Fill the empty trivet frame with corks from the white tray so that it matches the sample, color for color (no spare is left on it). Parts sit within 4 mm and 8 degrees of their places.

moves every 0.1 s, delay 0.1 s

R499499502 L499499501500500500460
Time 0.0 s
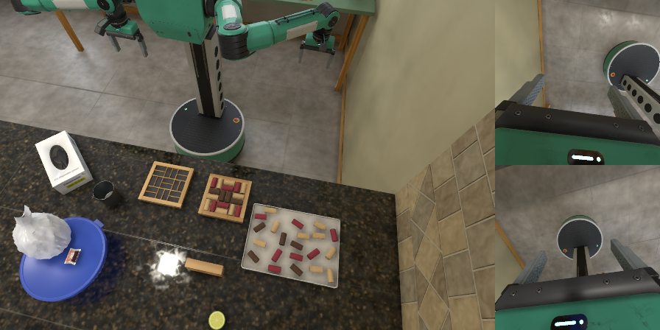C560 R386687487500600499404500526110e298647512 L573709496500600500403500526110e490650456

R499497503 L498499497500501500460
R498492506 L497500491500503500460
R495484511500502500500 L494501479500506500464
R492476516500503500500 L490502466500510500500
R490469521500503500500 L487503457499512500500
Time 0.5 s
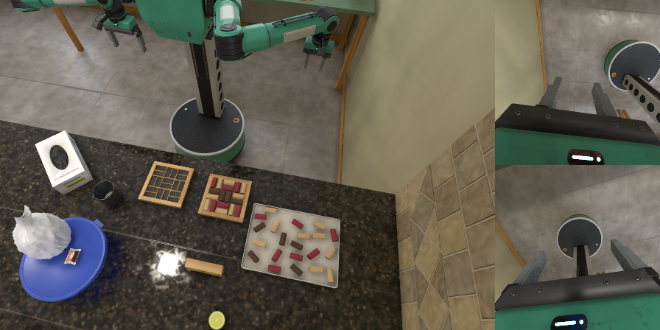C560 R385682490500600499404500528110e297645513 L571709489499600501405499533053e487651455

R489463525500503500500 L486504451499514499500
R490462526500504500500e493478519 L487504449500515499500
R491465523500504500500e493471525 L487504448500514500500
R492470520500503500500e494473524 L486504448499514500500
R493476516e495483517 L487504448499515500500
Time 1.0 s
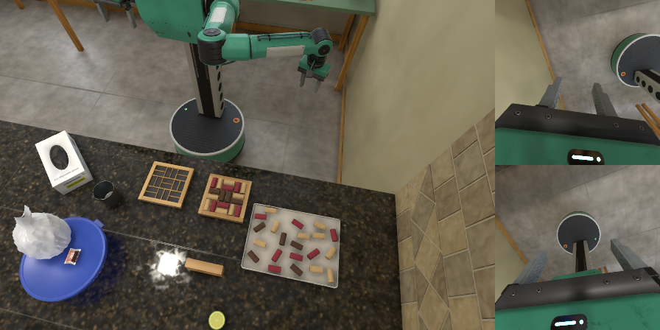C560 R379663502500600499406500534110e293633524 L564712461500600501417499556053e473654455

R495484512501501500500 L486504448499515500500
R497490507501501500500 L486505447499514500500
R498494504500501500500 L487505447499514500500
L487504449499515500500
L487504450499515500500e502505499
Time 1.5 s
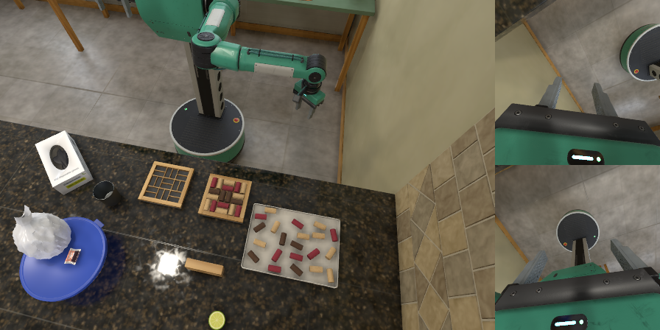C560 R377657507500600499407500536110e291627529 L557716431500600501436499577053e467658454

L487504449499514500500e505504499
L487503448499514499500e509505498
L488504448499514499500
L487504448499515500500
L487504449499515500500
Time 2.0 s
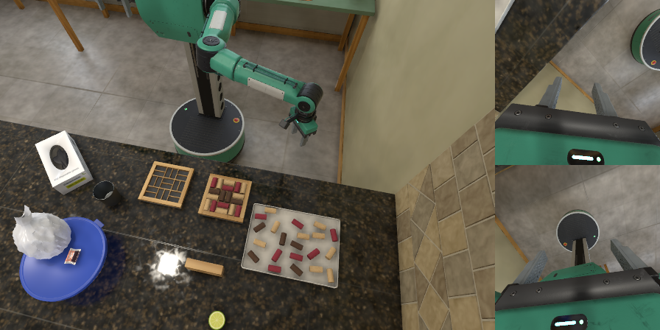C560 R377657507500600499407500536110e291627529 L549719402500600501460499592053e470661454

L488504450499514500500
L489503452498513500500
L491502459498512500500
L492502467499510500500
L495501476499506500500
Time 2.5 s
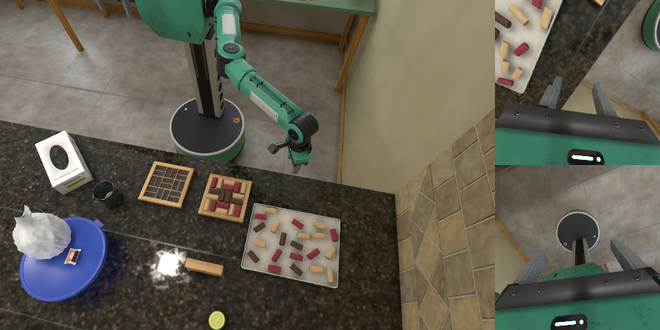C560 R378657507500600499407500536110e291627529 L543722376500600501485499599053e487666453

L497500486498504500500
L499499495
hold
hold
L499498503
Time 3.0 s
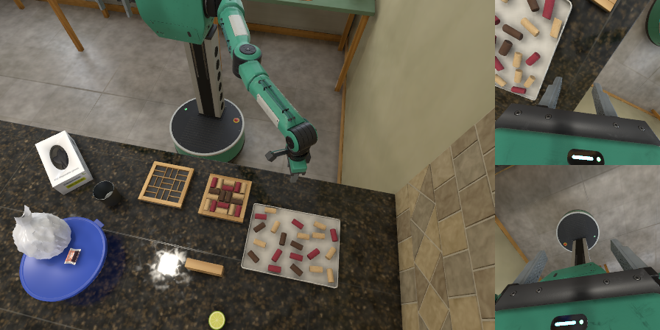C560 R378657507500600499407500536110e291627530 L542723370500600500490500599053e501669454

L499498503500500500500
hold
hold
R499498503
hold
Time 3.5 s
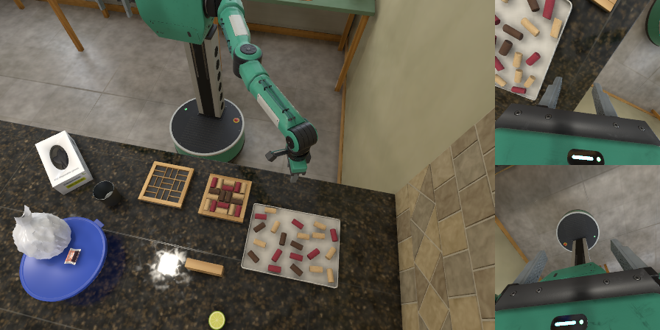C560 R378657507500600499407500536110e291627529 L542723370500600500490500599053e501669454

hold
R499500502
hold
L500498503
L501496503
L502495503499499500500
L502494502498499500500
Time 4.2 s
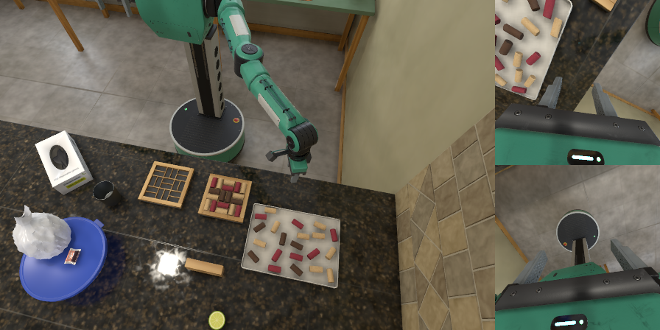C560 R377657507500600499407500536110e291627530 L542722370500600500490500599053e503669455

L502492501498499499500
L504491501497498499500
L506490501497498499500
L506488500497498499500e509502502
L507487500497498499500e510503503
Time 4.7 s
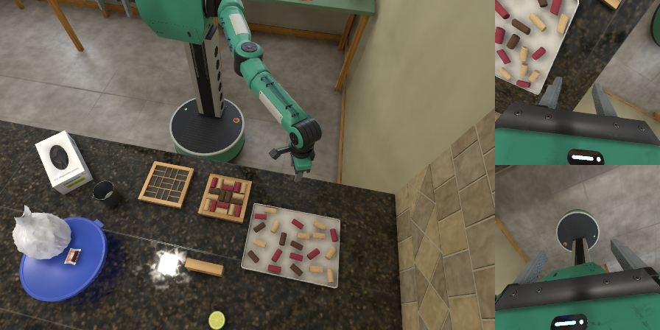C560 R377657507500600499407500536110e291627530 L545719369501600496487504599053e503667455

L507487500496498499500e506500501
L507485499496498499500e507499503
L507482499496498498500e508499503
L507482499495498498500e506497501
L506482498495499499500e508498503
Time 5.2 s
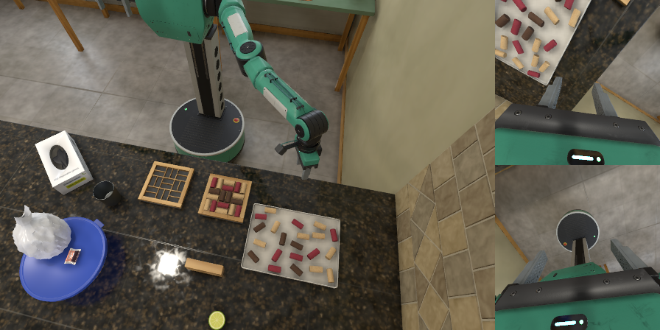C560 R378656507500600499407500536110e291627530 L549712366504599490484511598053e505666455

L505480497495499498500e508496502
L505481498495499498500e507495501
L504480497494499499500e508497502
L503479497494500498500e507498501
L501480497495500498500e506497502
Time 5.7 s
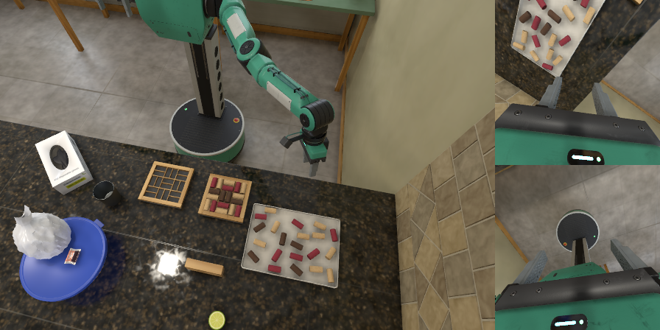C560 R378657507500600499407500536110e291627530 L553701363508598480482521596053e508665456

L499480496495500498500e507494501
L498481496495501498500e506495501
L496484497496502498500e506497502
L495484497496502499500e506495502
L493486497496502499500e505497501
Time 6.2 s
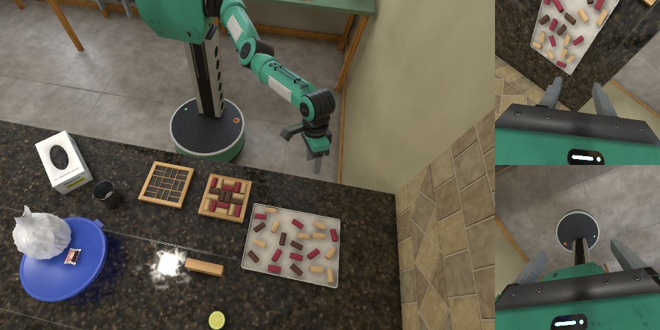C560 R378657507500600499407500536110e291627530 L553691359511595471484530594053e510664457

L492487497497502499500e505495503
L491490498498503499500e505495502
L490492498498503499500e504496501
L488496498499503499500e503497502
L488498499500503500500e503496502
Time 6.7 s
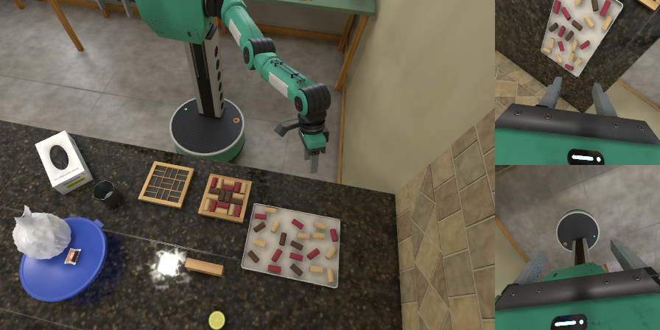C560 R378657507500600499407500536110e291627530 L549685356512593466490535593053e512663458

L488501501500503500500e502499500
L488504502501503500500e502499501
L489506503502503500500e502498501
L489507503502503501500e502496500
L489512504503503501500e501497501
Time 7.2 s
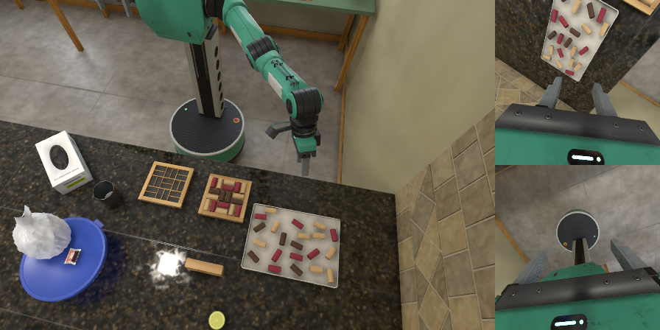C560 R378656507500600499407500536110e291627530 L543687355511594468495533594053e515664459

L491513505503502501500e501498499
L493514507504502501500
L493516508504501502500e500500499
L493517509505501502500e501498502
L497517510505500501500e499500500
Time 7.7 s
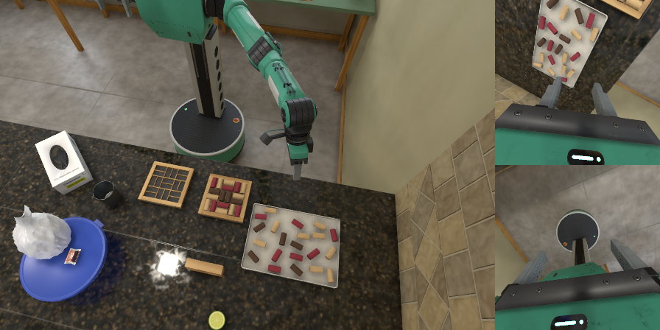C560 R378657507500600499407500536110e291627530 L538696356508596474499526597053e517665459

L498516511505500502500e498501500
L498517511505500502500e499501501
L499517511505499502500e499501501
L500517512505499502500e498502500
L501516512505499502500e498502501
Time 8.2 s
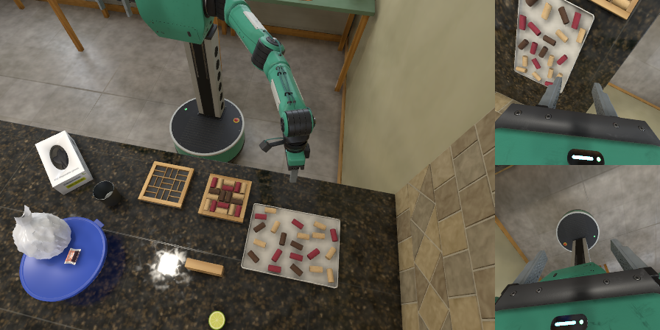C560 R378657507500600499407500536110e291627530 L538706360505599484497516599053e520666460

L502514512504498502500e498502499
L501513512504498502500e497501499
L503513512504498501500e497503499
L502510511503499501500e499501498
L503511511503498501500e498502498
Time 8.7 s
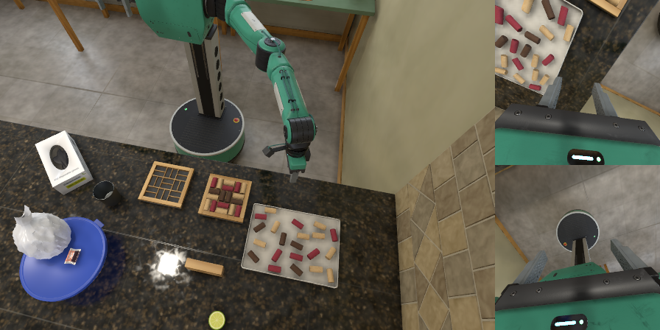C560 R378657507500600499407500536110e291627530 L539714365503600492494508600053e522667461

L503508510503498501500
L501507509502499501500
L501507508502499501500
L501504507502499501500
L500502506
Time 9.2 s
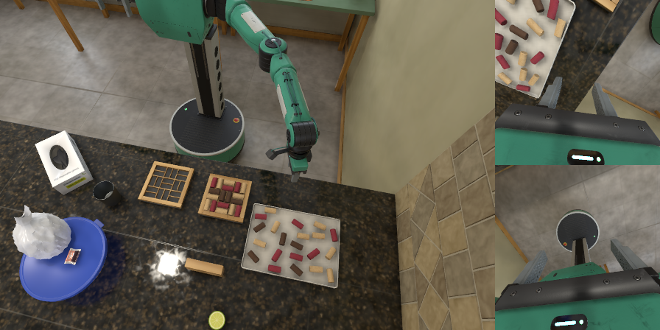C560 R378657507500600499407500536110e291627530 L542721369501600498491502600053e524668462

L500501506501499500500e496499499
L500500505e494498499
hold
hold
hold
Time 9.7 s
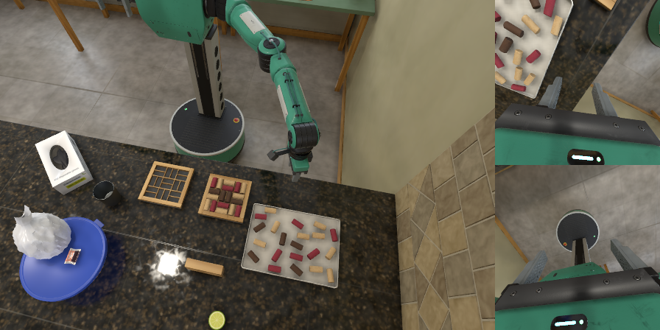C560 R378657507500600499407500536110e291627530 L542722370500600500490500599053e524668462

hold
hold
B503504499
B509510498
B516517497
B523524496
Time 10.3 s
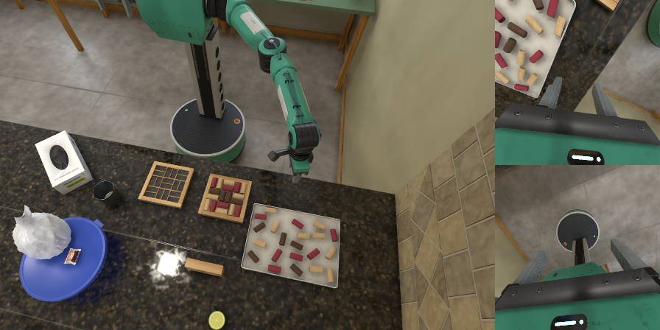C560 R379656505500600499407501536110e293627528 L543721367500600499490501600053e524668459

B529531494
B534537493
B538541492
B541544491
B544547491
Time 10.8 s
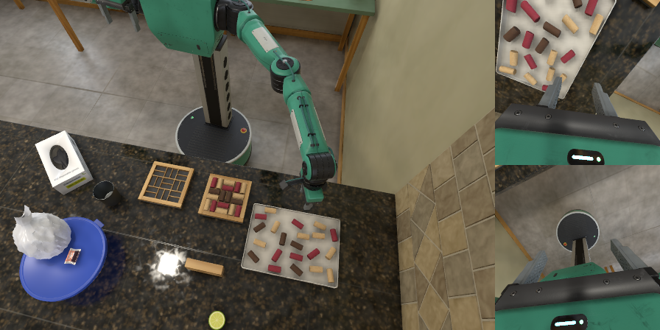C560 R391657483500600499408500539110e304627510 L551722341500600500493500600053e534668436

B546549491
B546550491
B545549491
B544548491
B542545491
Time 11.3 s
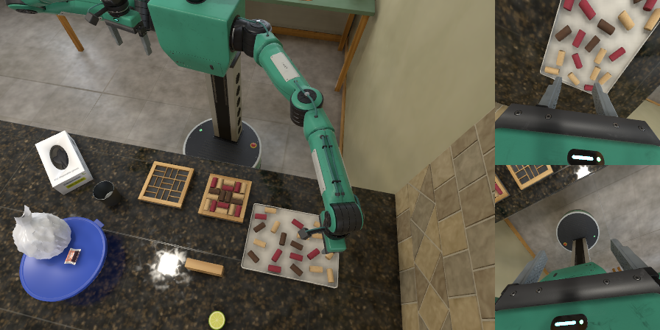C560 R407657452500600499409500542110e320627483 L562722305500600500496500600053e548668402

B539541492
B534536493
B529531494
B523525495
B517519497
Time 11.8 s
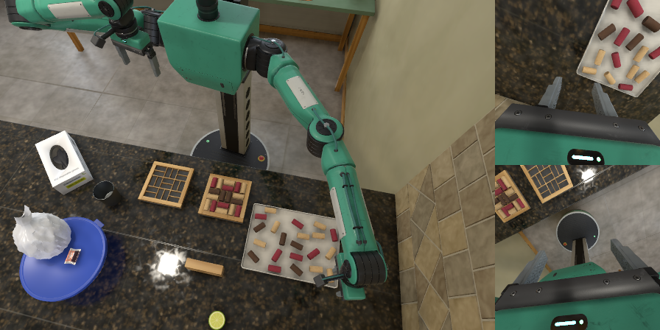C560 R417657429500600499410500544110e332627462 L568722277500600500499500600053e558668373

B510511498
hold
hold
hold
hold
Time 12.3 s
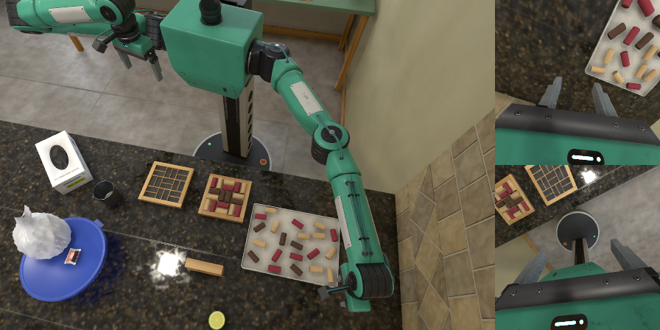C560 R419657426500600499411500545110e335627456 L569721273500600500500500600053e561667366

hold
hold
hold
hold
hold
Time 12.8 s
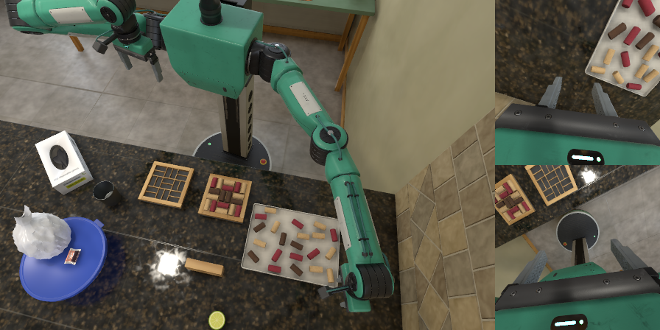C560 R419657425500600499411500545110e336627456 L570722272500600500500500600053e560668366

hold
L500502506
L500506511
L502511519
L502517525
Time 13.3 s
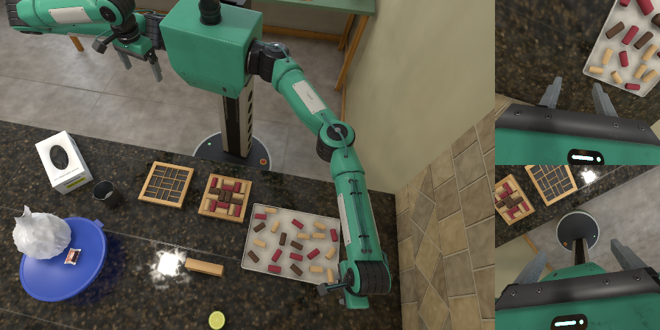C560 R419657425500600499411500545110e336627456 L570724275501600500500500600053e566668368

L503525528
L502532527
L501534522500501501500
L500532515e509510508
L500527509
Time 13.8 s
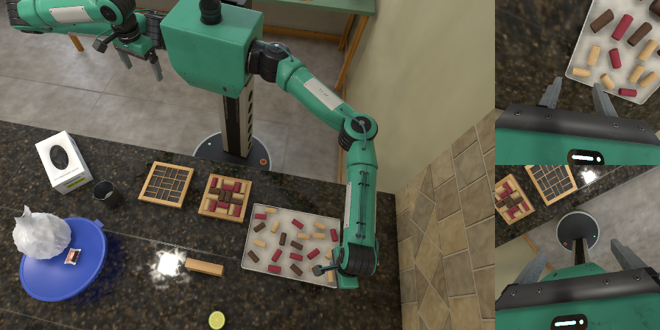C560 R419657425500600499411500545110e336627456 L571740288500600500500500600053e586673379

L500521506
L500513504
L499507502
L499502502
hold
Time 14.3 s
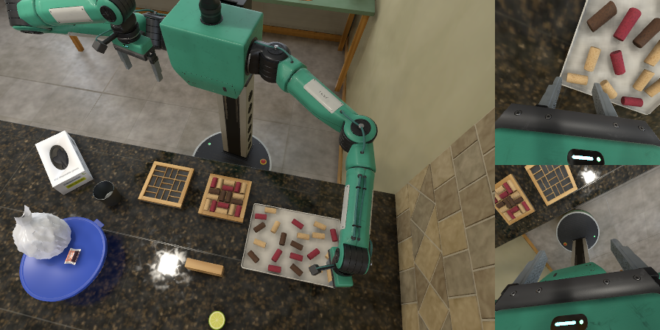C560 R419657425500600499411500545110e336627456 L572750290500600500500500600053e587676381

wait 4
L499497502
hold
hold
L499498502
hold
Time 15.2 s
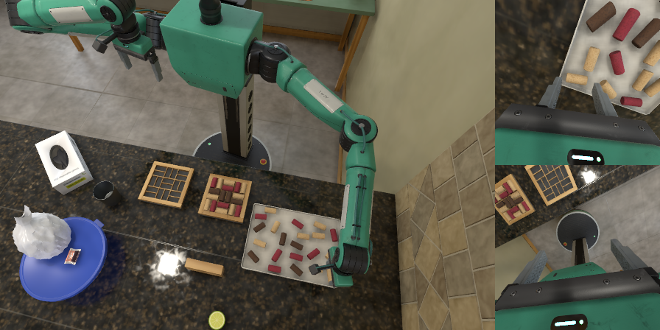C560 R419657425500600499411500545110e336627456 L571749290500600500500500600053e587676381

hold
L504498502
L508499502
L508503502500499500500
L504507502
L501511502
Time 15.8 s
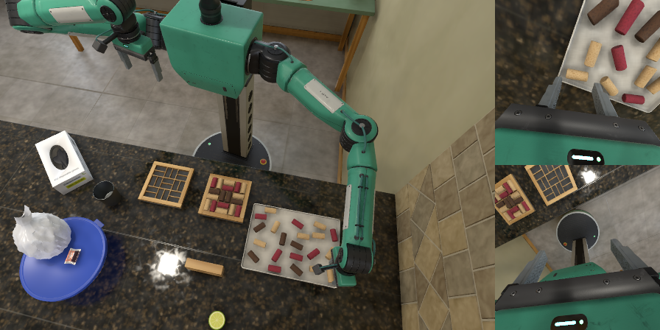C560 R419657425500600499411500545110e336627456 L574751290500600500499500600053e588677381

L499514501
L499514501
L499513501
L500509501
L499505502
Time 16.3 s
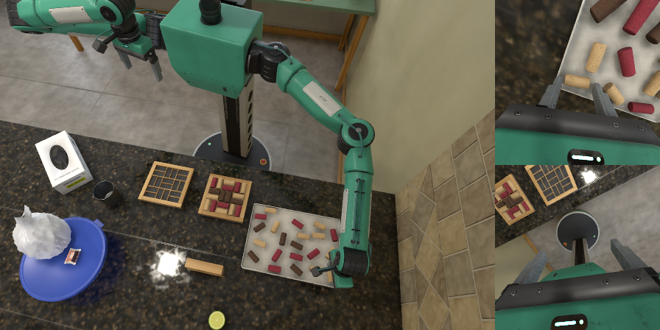C560 R419657425500600499411500545110e336627456 L574758290500600500499500600053e587680380

hold
L500499502
L500498501500500499486
hold
hold
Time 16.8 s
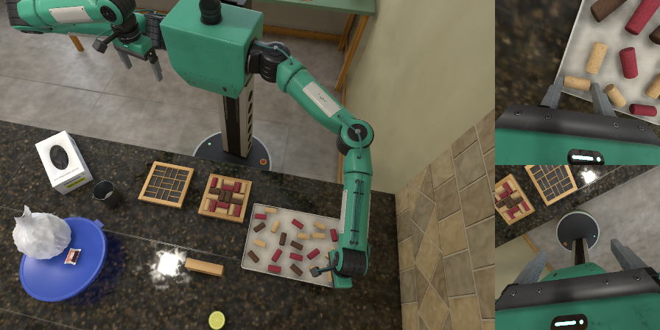C560 R419657425500600499411500545110e336627456 L574760290500600500499500600045e586681380

hold
hold
L499499502499500500494
hold
hold
hold
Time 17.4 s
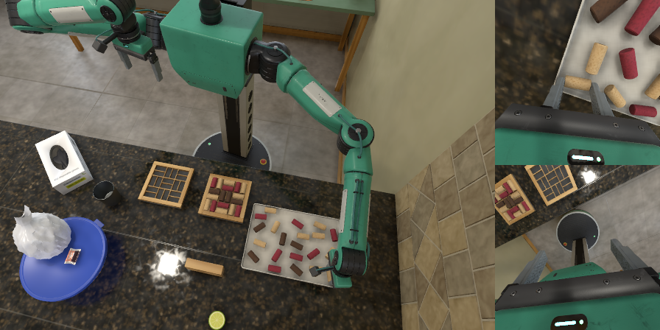C560 R419657425500600499411500545110e336627456 L574760290501600499499501600044e587681380

hold
L500492501500500500506
L499484502e499492498
L496473504
L489464507
L476464514500501501500
L464470521
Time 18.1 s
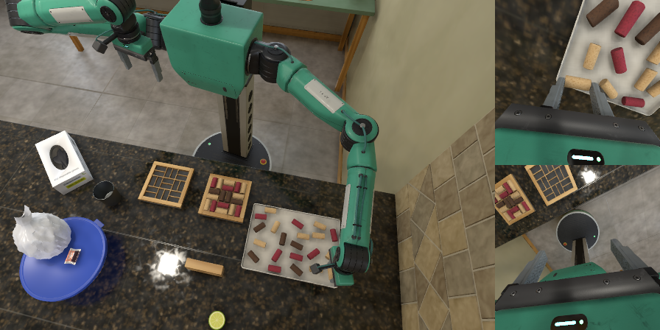C560 R419657425500600499411500545110e336627456 L572749291500600499499501600044e589676382

L456478525500501500500e506491505
L454484526501502500500e502492502
L452489526e499493500
L452492526501502501500
L451493527500502500500
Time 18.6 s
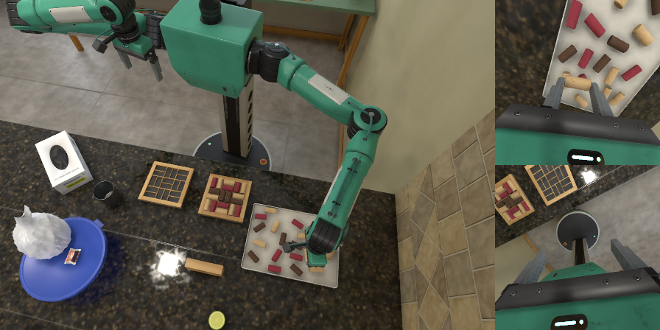C560 R419657425500600499411500545110e336627456 L552739302501600499502501600044e593671386

L451494527500502500500
L451496527500502501500
L451497527501502501500e487498489
L451498527501502500500e485495488
L451499527500502500500e483496487
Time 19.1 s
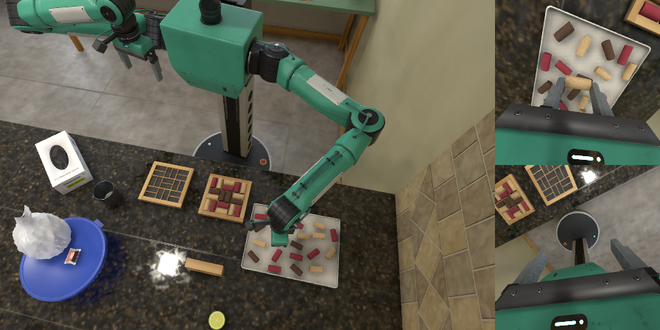C560 R419657425500600499411500545110e336627456 L524736318500600499506501600044e590670383

L451499527500502501500e481498486
L451499527501502501500e477498484
L452499527501502500500
L452499527500502500500
L452499527500502500500
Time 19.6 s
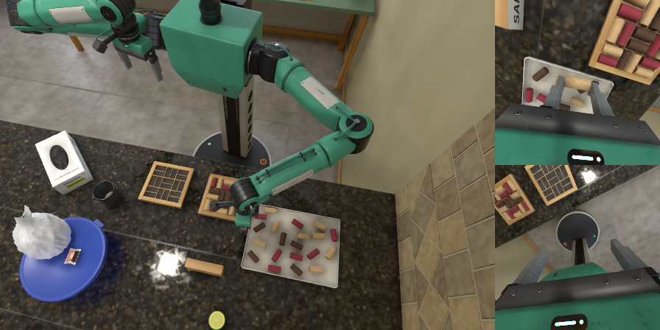C560 R419657425500600499411500545110e336628456 L497736332500600500509500600044e579668375

L452499527500502500500e467497483
L452499527500502501500e465495484
L451499527500502501500
L452499527500502500500
L452499527500502500500
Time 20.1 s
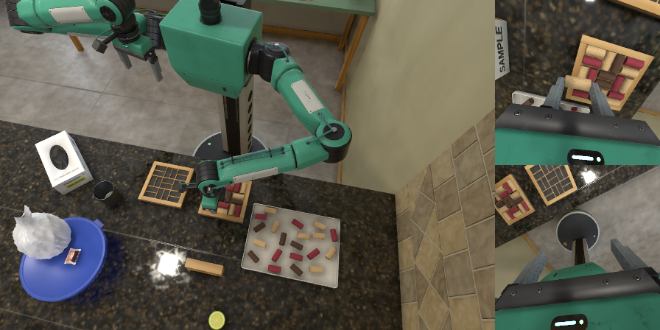C560 R419657425500600499411500545110e336627456 L471736346500600500513500599044e561667366

L452500527500502501500e457498489
L453501528500502501500
L453500527500502500500
L453501527500502500500
L452502527500502501500e450502498
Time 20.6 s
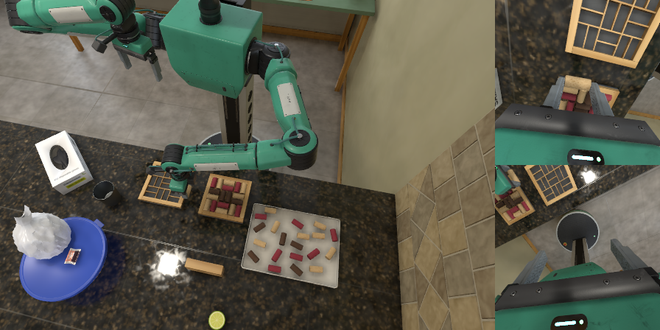C560 R419657425500600499411500545110e336627456 L445737361501600499517501599044e536667361

L453503527500502501500e449501501
L453504527
L454505526500502500500
L457508525
L461511523500501501500e458509509
